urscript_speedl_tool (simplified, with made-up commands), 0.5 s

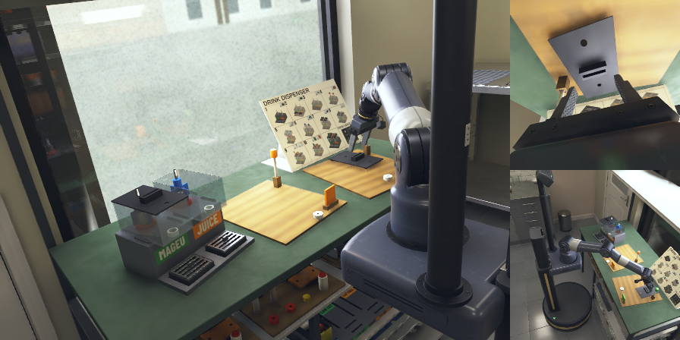R 324 543 1504, -23 94 26, -76 -1 -65, 72. Base. Camera 620, -5 37 93, 99 13 0

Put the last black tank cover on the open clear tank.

speedl(in_tool([0.002, 0.000, 0.005, 0.00, 0.00, 0.00]), a=5)
rq_move(89)
set_base([0.000, 0.000, 0.000])
